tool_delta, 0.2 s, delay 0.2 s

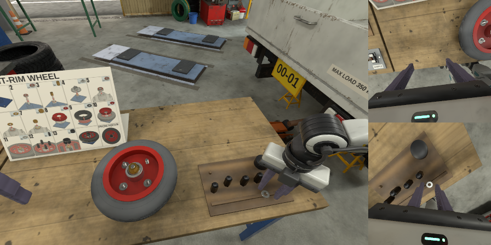R 256 492 192, 0 100 -1, 81 -1 -59, 36. L -398 361 116, 0 100 0, 98 0 17, 104. Base. Camera 1364, 0 72 69, 100 0 0

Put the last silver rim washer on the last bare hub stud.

R499499522500500500500 L500500500 B500500500
